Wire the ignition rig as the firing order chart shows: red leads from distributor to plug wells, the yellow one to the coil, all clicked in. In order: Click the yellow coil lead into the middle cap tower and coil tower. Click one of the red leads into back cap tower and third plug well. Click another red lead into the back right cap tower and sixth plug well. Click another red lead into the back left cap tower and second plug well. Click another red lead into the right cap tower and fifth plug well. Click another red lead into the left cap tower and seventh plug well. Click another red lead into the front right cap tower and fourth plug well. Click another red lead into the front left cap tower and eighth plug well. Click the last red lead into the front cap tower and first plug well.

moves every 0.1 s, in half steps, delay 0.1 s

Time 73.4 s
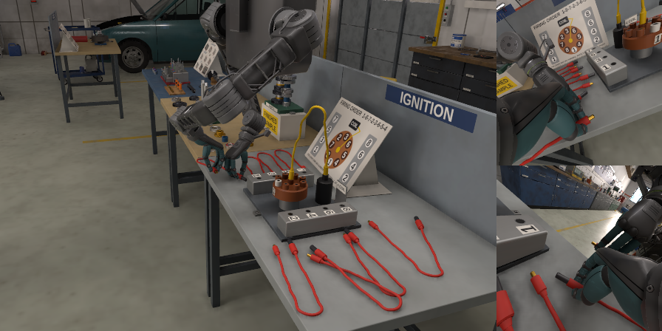C523 R496669630507599489421499438009t516536623i521560625m504560624r487557622e495588735 L472657618506599486410500457010t515467624i522442626m504442625r487446622e486575547

R504466505501494515500 L481478468506500498500
R507454502501490523500t501514495i499490497m500497499r500498500 L485472454513500494500
R516452499502488531500 L497470444518498492500
R522454497503486535500 L508472441523498493500
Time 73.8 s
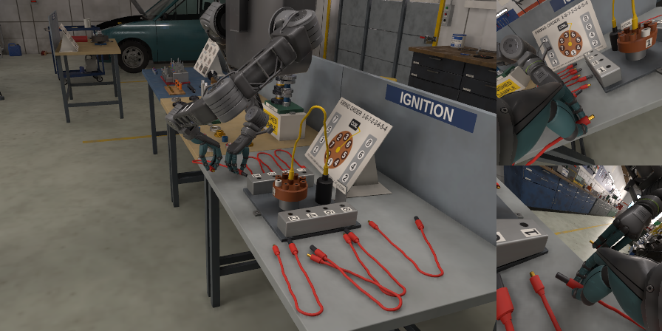C523 R496662631496599490425490434010t516536624i521560625m504560624r487557622e496586737 L470653611509599492410505457010t515467624i522442626m504442625r487446622e489572540

R526458496504486539500t501515495 L518474439525498494500
R527462493504486539500t501514495 L526474439525500494500
R529466493504484539500 L535476438525500494500
R530470490506484538500 L540478441526498496500
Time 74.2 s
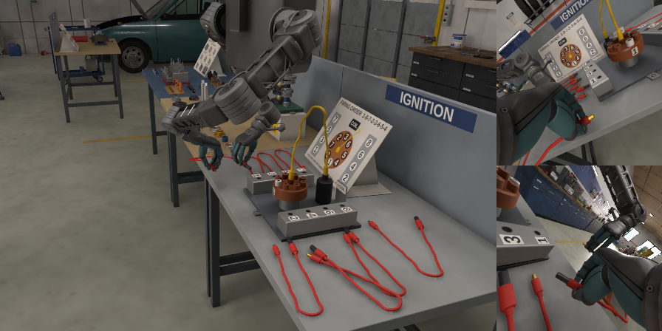C523 R500654630471595491437474427010t515535624i521560625m504560624r487557622e500586735 L474647600513599510410516458010t515467624i522442626m504442625r487447622e500570526

R530472490508484537500 L545478439528498497500
R532474488508484537500 L550480440528498497500
R532476488508484537500 L552480441529500499500
R534478487507482535500 L555482444530500501500
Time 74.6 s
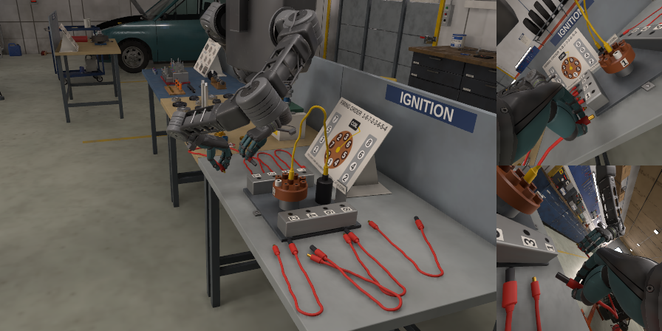C523 R506648628448585491454463419010t515535624i521560625m504560624r487557622e504587731 L483643588514595529411525461010t515467624i522442626m504442625r487447622e516567515

R535480486509482535500 L561482442530500503500
R535480484510482537500 L563482442530498503500
R534482482510482537500 L564482443531500505500
R534484482511482534500 L566484445532500507500
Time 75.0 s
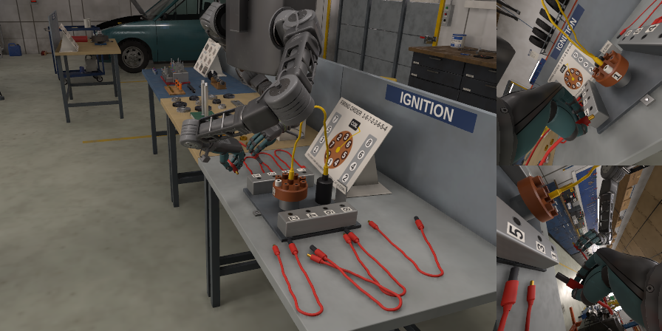C523 R513642625428568488477460411010t515535624i521560625m504560624r487557622e508588726 L497638576511586550411530467010t515467624i522442626m504442625r487447622e535562508

R534486482511480534500 L569486448532502508500
R534486482511480534500e506510479 L572486449533502510500
R532488481512478532500e502512480 L575486452535502512500
R533488479512478532500 L575486452536504513500
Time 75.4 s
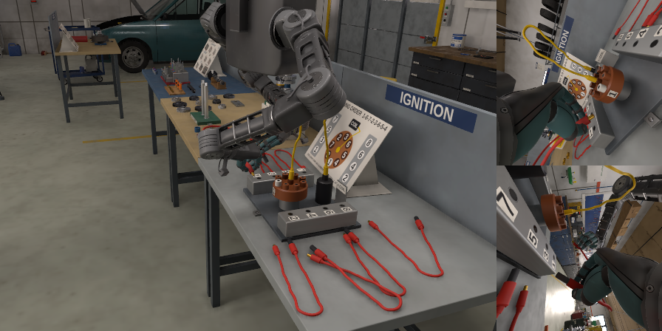C523 R518639621417552482496463407010t515535624i521560625m504560624r487557622e509590722 L509635567506574566408531474010t515467624i522442626m504442625r488448622e553556506

R532488477512478532500 L576488456537506515500m500505498
R532490477512478532500 L578488462535506518500
R530492476512476530500 L576490469535506518500
R528496476513476527500t501516495 L574492474534508520500
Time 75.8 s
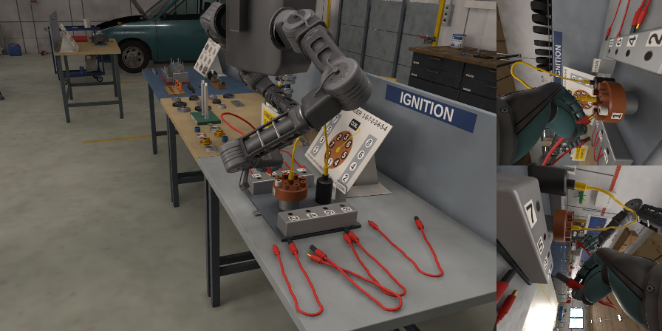C523 R525636616410535473518474405010t515535624i521560625m504560624r487557622e511591719 L524632559500556583404525484010t515467624i522442626m504442625r488448622e566551507

R524498475513476525500t502518494i500488496m501496499 L570492481534510520500t501483494i498512496m500506498
R518500473512476523500t502520492i500487495m501495498 L568494488534512520500t501484495i498511496
R516502472509474522500t502521492i499486495 L565496500534512520500
R511504469509474522500m500494498r501498499 L559498512533514523500
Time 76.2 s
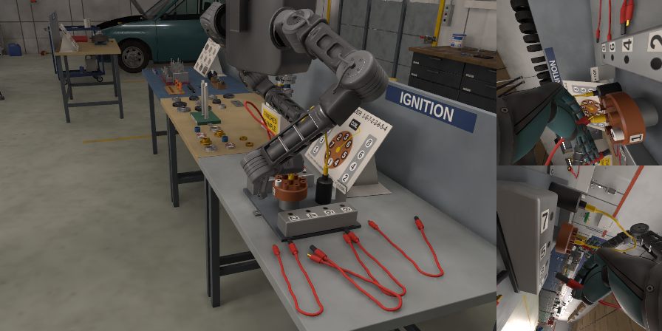C523 R530635610411522460538487408010t516535624i522560625m504560625r487557622e510592718 L539629556500535594401513495010t515467624i521442626m504442626r488448622e573548509

R505506469509476520500t502521492 L552498529530514522500
R498510467509478516500e480514492 L542500545526514521500
R492512469506482511500 L528502554520510515500
R489514474504488507500t501515495i500489497m500497499r500498500 L514504556
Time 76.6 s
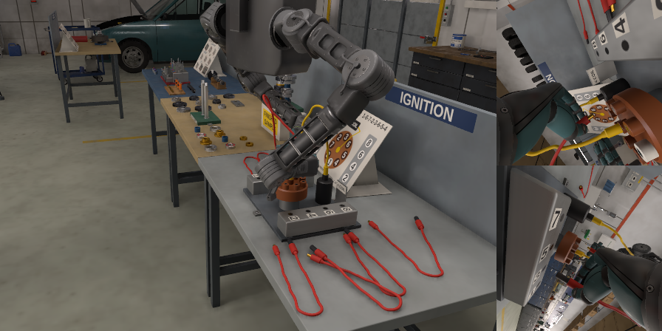C523 R530636603416514447553498415009t516536624i520560625m504560625r488557622e507595716 L549628563505516599400498505010t516467624i520441626m504443625r488448622e576548510

R490510482 L505502542
L503500522
Rm500496499r500497499 Lm500504498
R500500500 L500500500501500502500t500484495
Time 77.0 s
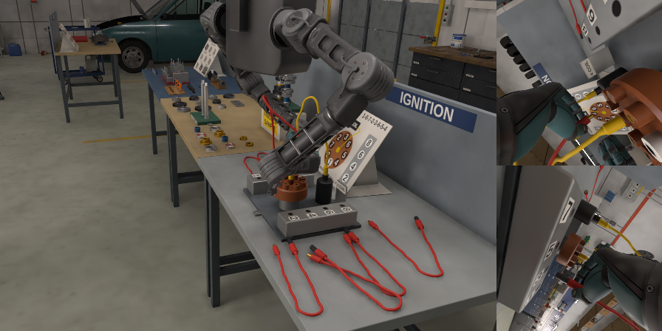C523 R529638600418512444556500417010t516535624i521560626m504560625r487556623e506596715 L550629570506514599400497506010t516467624i520441626m504443625r488448622e575549510

hold
hold
hold
hold
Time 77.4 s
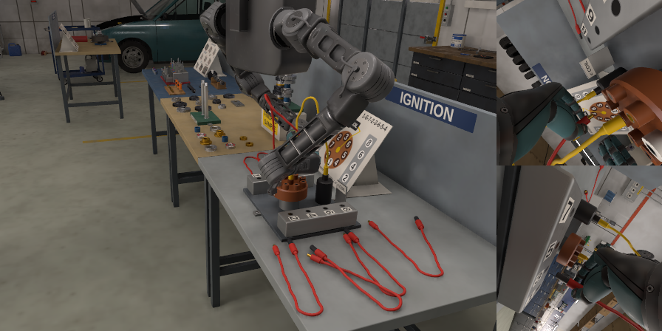C523 R529638600418512444556500417010t516535624i521560626m504559625r487556622e506596715 L550629570506513599400496506010t516467624i520441626m504443625r488448622e576549510

Lt500482494i500513496
Lt500480493i500514495m501505498
Lt500479492i500515494
Lt500478492i499516494m501507497
Lt502479493i499515495r500501500
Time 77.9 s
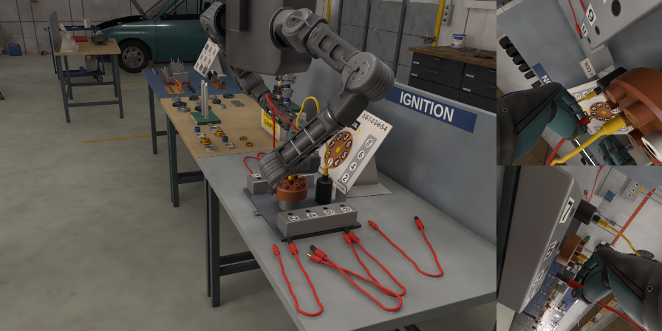C523 R529638600418512444556500417010t516535624i521560626m504559625r487556622e506596715 L550629570506513599400496506009t516467624i521442626m504442626r488448622e576549510

Lt501483495i499512496m500506498
R500504500 L499510498499500503500r500502500
R499510498501500502500 L499522496500500506500i499513495
R499514498503500501500 L499530496501500510500m500507497
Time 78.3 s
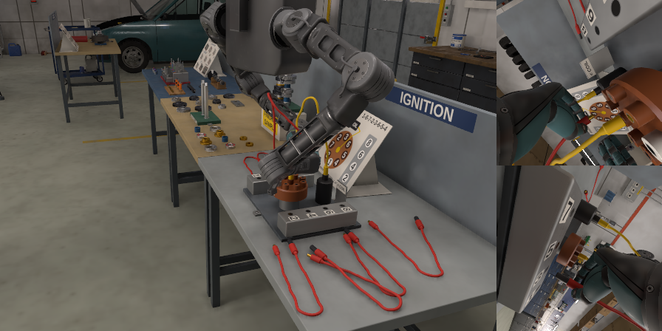C523 R529639600418512444556500417010t516535624i521560626m504559625r487556622e506596715 L550630570505514599400495506010t516467625i521442626m504442626r487449622e575550510

R499514498503500501500 L498530494502500512500t501482494
R499512498503500501500 L499524496
R499510498 L499516498499500504500
R500506500 L498508501
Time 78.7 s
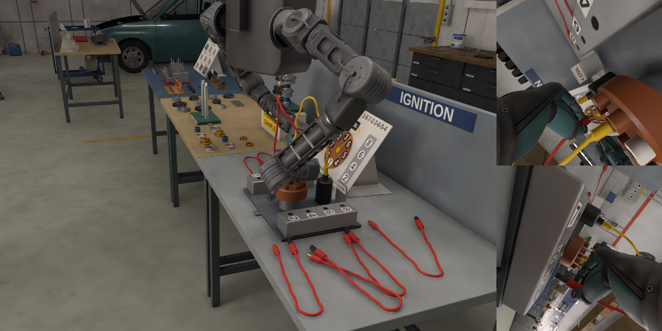C523 R529641600418512445556502417012t516533625i521561626m504560626r487556622e506596714 L550635569504513599401488506010t516467625i521442626m504443626r488450622e574552510

hold
hold
hold
hold
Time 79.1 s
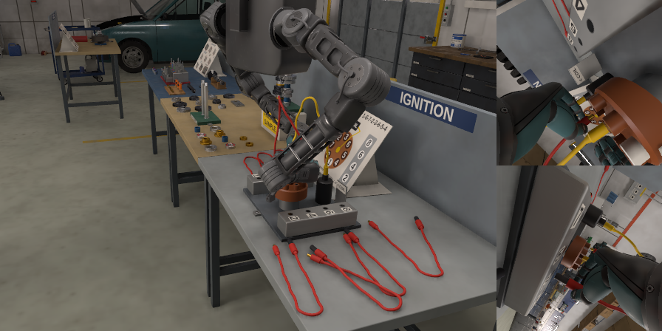C523 R529642600418512445556502417013t516533625i521561626m504560626r487556622e506596713 L550636569504514599401488506009t516467625i521442626m504443626r488450622e574552510

hold
hold
hold
hold
hold
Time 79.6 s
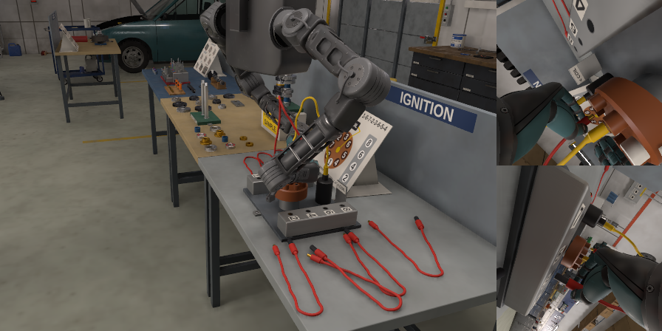C523 R529642600418512445556502417013t516533625i521561626m504561626r487556622e506596714 L550636569504514599401488506009t516467625i521442626m504443626r488450622e574552510

hold
hold
hold
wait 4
R503506503 L502504499
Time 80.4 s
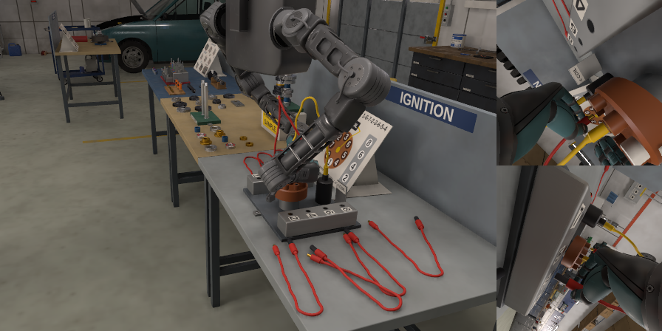C523 R529642600418512445556502417013t516533625i521561626m504561626r487556622e506596714 L550636569504514599401488506009t516467625i521442626m504443626r488450622e574552510

R506510506 L504508499
R506512504 L503512501
R503510501 L501510502
R500510500 L500510500
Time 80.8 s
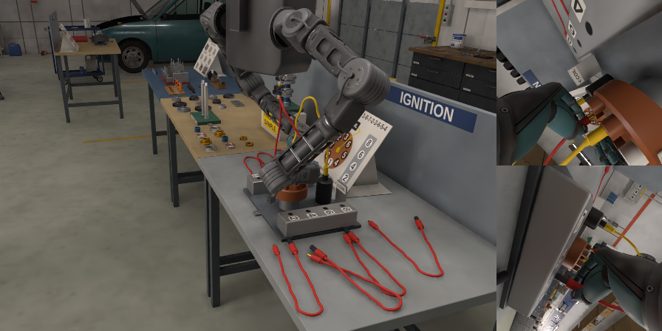C523 R530644601418512445556502417013t516533625i521561626m504561626r487556622e506597713 L550638569504514599401488506009t516467625i521442626m504443626r488450622e573553510

R500508500 L500510500
R500506500 Lt501481493i500514495
Lt502479492i499515495m501507497
Lt502476491i499516494m501508497
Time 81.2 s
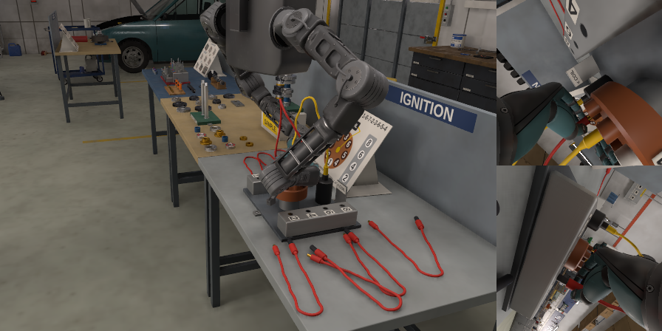C523 R530645600418512445556502417013t516532625i521561626m504561626r487556622e506597712 L550639569504513599401488506009t515467625i521442626m504443626r487450622e572554510

Lr500501500
Lt503475491i500517494
R497500499502500499500t502526490i499483494m501493497 L499504498500500500500t504466484i499522490m501512494
R496502495506500500500t502528489i499482493m501492497 L499508496502500499500t505463482i499524489
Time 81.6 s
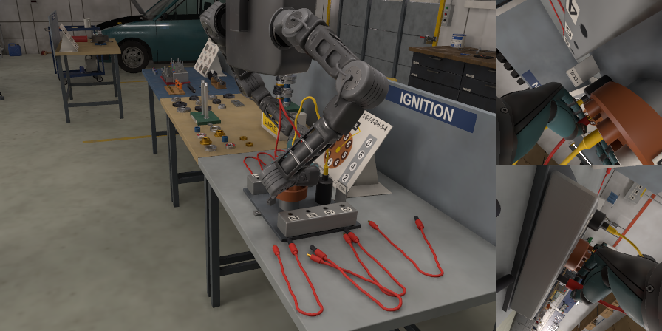C523 R530645600418512445556502417013t516532625i521561626m504561626r487556622e506597712 L550639569504513599401488506009t515467625i522442627m504443626r487450622e572554510

R496510493508500499500t502529489 L496512495504500499500t505463482i497524489m501513494
R496522495 L494516496i497524489e484510497
R497528499502500499500t503532486i500480492m500491496 L496518495t505463482i499525489r500502499
R497530503t505535484i500478491m500489495 L496518495
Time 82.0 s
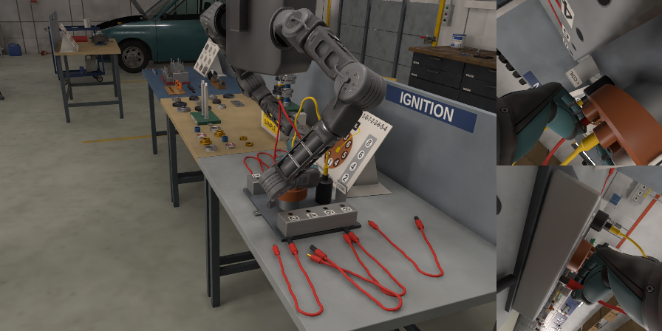C523 R530647599417514445556505417013t512532625i520560626m504560626r487556623e507597711 L550640568505510599401489506008t513466624i521443626m505442626r487450622e570555510

R496532506t507539481i499477490m501488495 L495518497m500514493
R496534506 L495518497
R496534506r500497499 L494518500
R494532508t512541481r500497499 L494518500t508468487i499521491m500512495
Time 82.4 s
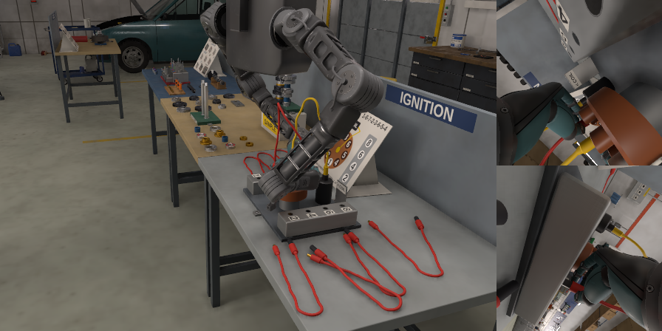C523 R530649599417513445555503417012t506530624i527557625m505558625r487555622e507598709 L550641568505509599401490506007t510466624i521444626m504443626r487450622e569556510

R492530509 Lt508472490i499518493m500511496r501503499
Rm500490495r501494497
R492528509 Lt509469488i502520492m502511495
Lt508473490i499517493
